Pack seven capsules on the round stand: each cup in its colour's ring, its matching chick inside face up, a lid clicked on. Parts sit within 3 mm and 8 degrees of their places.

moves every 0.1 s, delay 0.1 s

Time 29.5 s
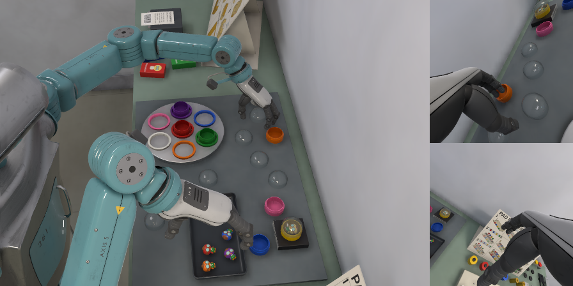C549 R498666348500600500600500494096t515488623i521606624m504606625e447668304 L529745489499600499411499545060t515490625i521416625m504415625e440703518

L530501491
L519501494500498499500
L509500498
hold
hold
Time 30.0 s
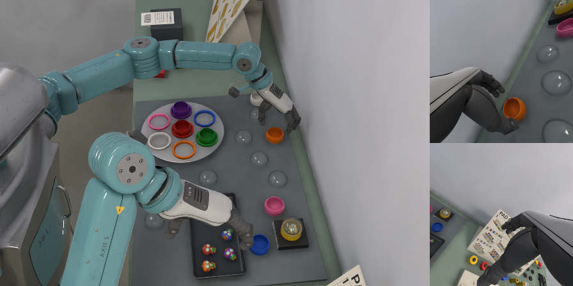C549 R498666348500600500600500494096t515488623i521606624m504606625e447668304 L543746484499600499408500540060t515490625i521416625m504415625e452703507

hold
L500509500
L500516499
L500517499
L500514500501501499500t500498500i500503500m500503500
L500509500t500492500i500508500m500508500
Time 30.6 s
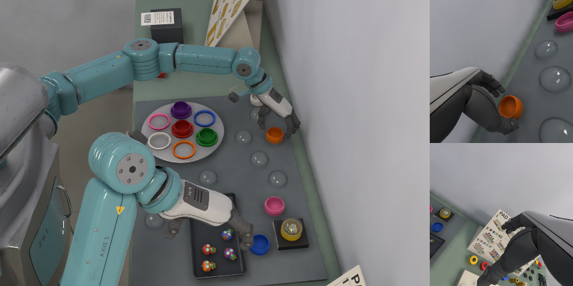C549 R498666348500600500600500494096t515488623i521606624m504606625e447668304 L543751484500600500408500540060t515490625i521416625m504415625e452706507

L500505500t500499500i500501500m500501500
Lt501495500i500503500m500501500
Lt500499500i500503500m500502500
Lt500496500i500505500m500505500
Lt500496500i500505500m500505500
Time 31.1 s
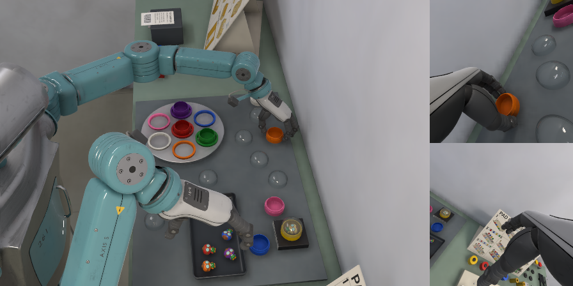C549 R498666348500600500600500494096t515488623i521606624m504606625e447668304 L543753484501600501409500541049t515485625i521422626m504420625e452707507

Lt500500499i500501500m500505500
Lt500497499i500502499m500499500
L500499500t501493499i499505499m501500500
L499494500t501491499
L496488499500500501500i500506499m500502499e497490504
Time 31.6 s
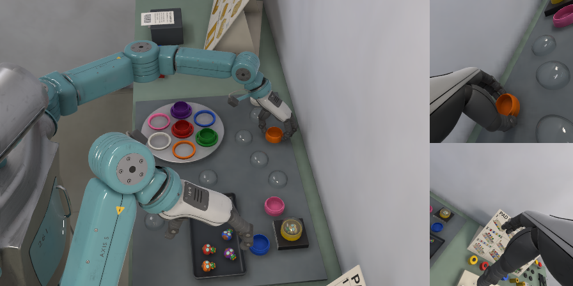C549 R498666348500600500600500494096t515488623i521606624m504606625e447668304 L543753484501600501409500541046t515485624i522424625m504424625e452707507

L486481497500501501500e490487512
L476476495500503500500i500507499e482490519
L463478492500505500500m500502500
L453483489500506500500
L447491488500506501500
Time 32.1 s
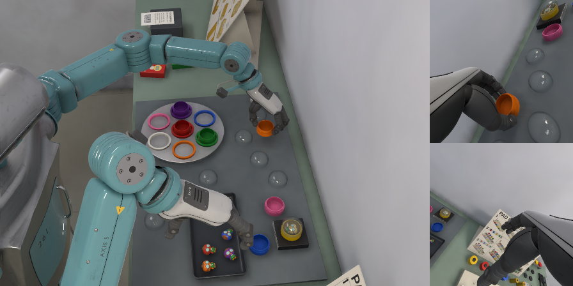C549 R498666348500600500600500494096t515488623i521606624m504606625e447668304 L534744482500600501410500544044t515483624i522425625m504424625e445702515

L444497487499506501500
L444500487499506501500
L444501487499507501500
L444500487499507501500
L444501487500507501500
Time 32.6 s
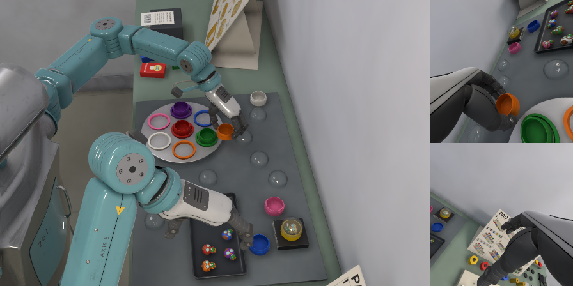C549 R498666348500600500600500494096t515488623i521606624m504606625e447668304 L508742476500600501415500553044t515483624i522425625m504424625e425701527

L449505488500506501500
L457509489499505501500
L470511492499504501500
L481511495
L491507498
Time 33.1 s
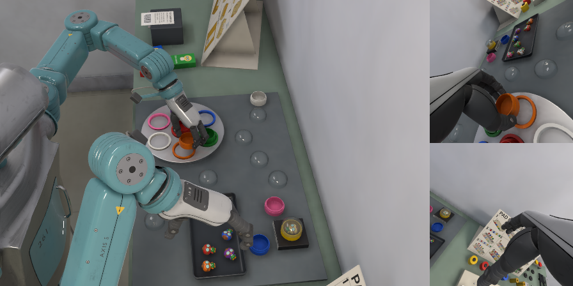C549 R498666348500600500600500494096t515488623i521606624m504606625e447668304 L482744469500600500421500561044t515483624i522425625m504424625e408700532

hold
hold
hold
L500506500500501500500
L499511500
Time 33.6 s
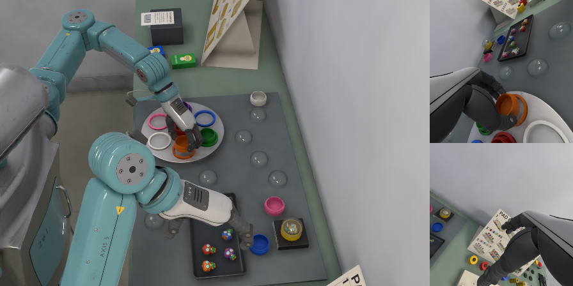C549 R498666348500600500600500494096t515488623i521606624m504606625e447668304 L478746469500600500422500562044t515483624i522425625m504424625e406700532

L500511500
L500507500t500494500i500505500m500501500
L500504500t500498500i500502500
L500502500t500501500i500499500m500499500
Li500499500m500499500
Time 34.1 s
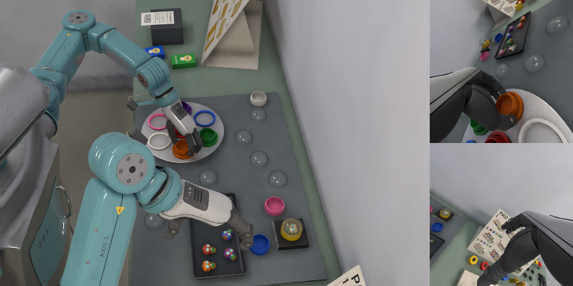C549 R498666348500600500600500494096t515488623i521606624m504606625e447668304 L478750469500600500422500563045t515484624i522424626m504424625e406700532

Lt500502500i500498500m500498500
Lt500503500i500497500m500497500
L500499500t500502500i500498500
L500492500t500505500i500494500m500493500
L501485499
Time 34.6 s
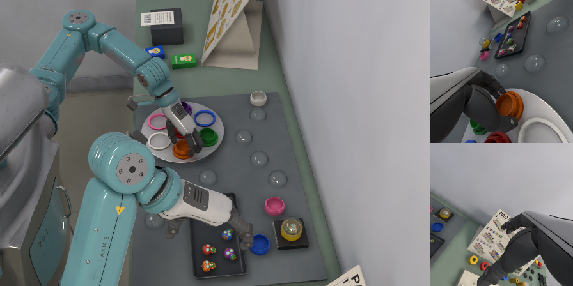C549 R498666348500600500600500494096t515488623i521606624m504606625e447668304 L478750469500600500422500563051t515487624i522421625m504421625e406700532

L505482493500501500500i499496500
L510483484m500499500
L518490472500503500500e536502492
L526497462500504500500
L529501456500504500500
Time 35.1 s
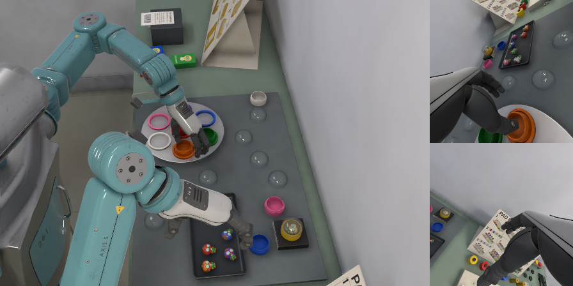C549 R498666348500600500600500494096t515488623i521606624m504606625e447668304 L484743460500600500424500565060t515491624i521416625m504416625e415700531

L529503454500504500500
L529502454500505499500
L530501454500505499500e546502468
L530502455500505500500e542500466
L530502455500504500500
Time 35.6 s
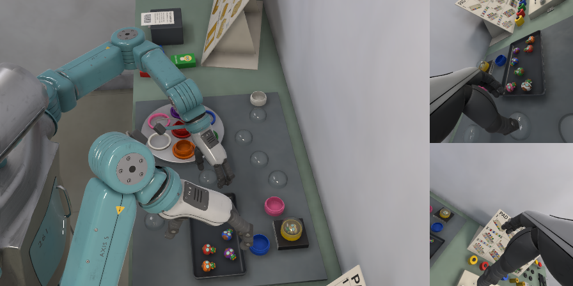C549 R498666348500600500600500494096t515488623i521606624m504606625e447668304 L500744436499600500430499571060t515491624i521416625m504416625e443703516

L529502455499504499500
L529501454499505499500
L529502455500505499500
L529502455500504499500
L529502456499504499500
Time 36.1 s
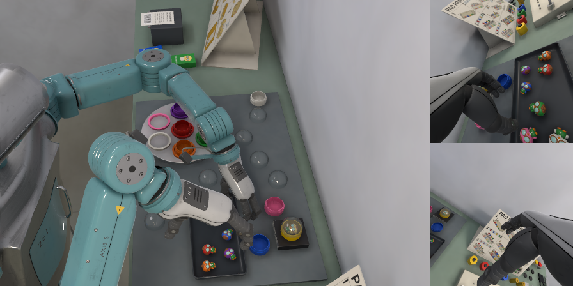C549 R498666348500600500600500494096t515488623i521606624m504606625e447668304 L515745412499600501436499577060t515491624i521416625m504416625e461704494

L528501458499504499500e517498452
L522501467500504499500
L515501479
L507501491
hold
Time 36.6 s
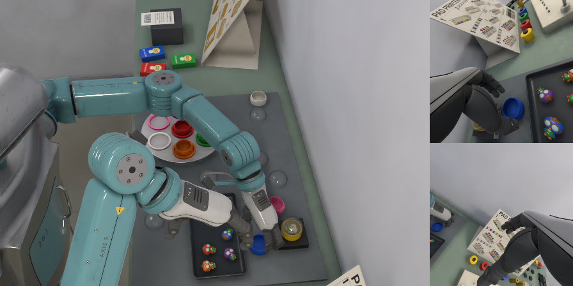C549 R498666348500600500600500494096t515488623i521606624m504606625e447668304 L526746395500600500441499581060t515491624i521416625m504416625e469704472

L501500500
hold
hold
L500508501
L500516502
L500518502
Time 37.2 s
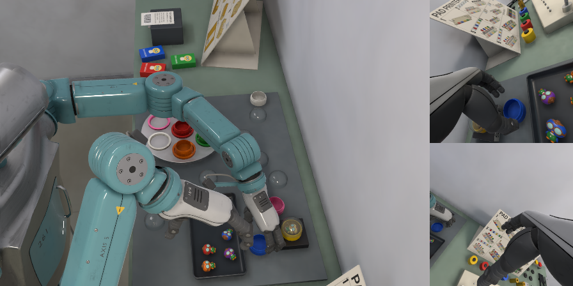C549 R498666348500600500600500494096t515488623i521606624m504606625e447668304 L527747394500600500441500581060t515491624i521416625m504416625e469704471

L500514501t500496500i500503500m500503500
L500509500t500491500i500508500m500508500
L500505500t500498500i500501500m500501500
Lt501494500i500503500m500501500
Lt500497500i500504500m500504500
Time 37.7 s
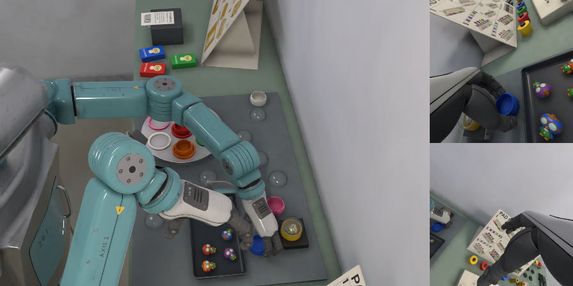C549 R498666348500600500600500494096t515488623i521606624m504606625e447668304 L527753395500600500441500581049t515485624i521421626m504421625e469708471

Lt500496500m500505500
Lt500496500i500502500m500505500
Lt500499500m500499500
Lt500494499i500504499m500500499
L500499500t501492499i500506499m500501499
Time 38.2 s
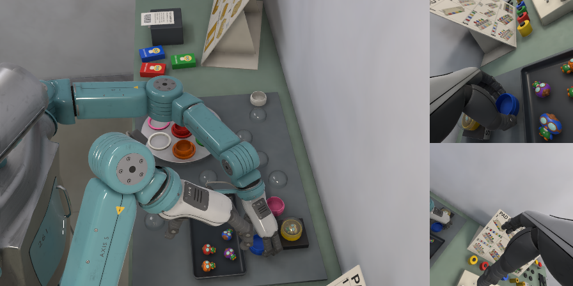C549 R498666348500600500600500494096t515488623i521606624m504606625e447668304 L527753395500600500441500581046t515483624i521423626m504423625e469708471

L500496501i500505499m500502500
L499492504i500506499m500503500
L496487513
L493484523t500492499
L489482535499499501500e491490536
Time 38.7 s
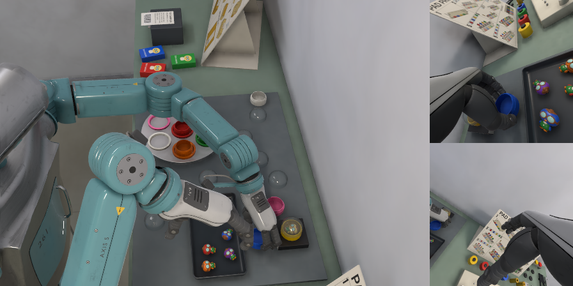C549 R498666348500600500600500494096t515488623i521606624m504606625e447668304 L526750397500600500441500581044t515483624i521424625m504424625e468707474

L486482544500498501500
L484483550500498500500
L483485552500498500500
L483490552
L483496552500498501500
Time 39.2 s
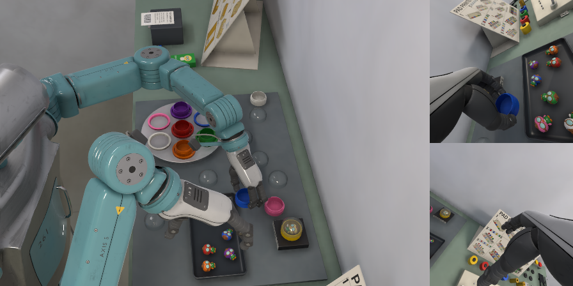C549 R498666348500600500600500494096t515488623i521606624m504606625e447668304 L518741423501600500438501579044t515482624i521424625m504424625e460703496

L483499552e469498538
L483500552500498501500e466497536
L483499552
L483501552501498501500
L484501552
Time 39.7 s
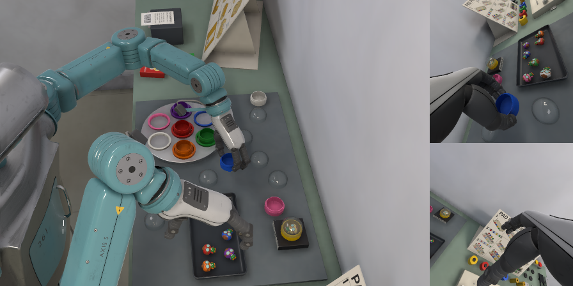C549 R498666348500600500600500494096t515488623i521606624m504606625e447668304 L509740451500600499436501577044t515482624i521424625m504424625e443703516

L483500552500498500500
L483500552500498500500
L483500552
L484500552500498501500
L484501551
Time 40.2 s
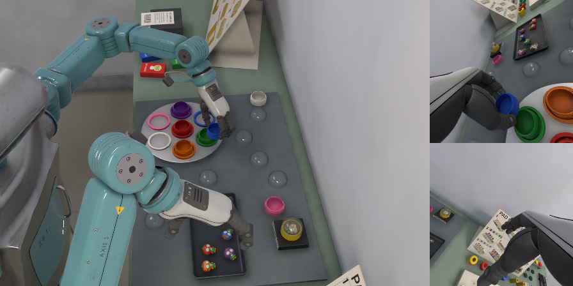C549 R498666348500600500600500494096t515488623i521606624m504606625e447668304 L500740478500600499433500575044t515482624i521424625m504424625e424702528

L485506546501498500500
L487512539
L491516528500499501500
L494515518500499501500
L497509509t502492499
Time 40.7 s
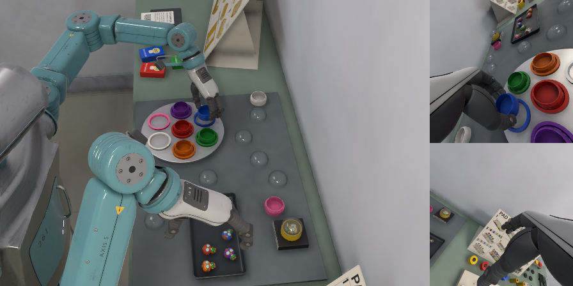C549 R498666348500600500600500494096t515488623i521606624m504606625e447668304 L493745498499600499431500573044t515482624i521424625m504424625e410700532

hold
hold
hold
hold
L499505499500500499500
L499510498
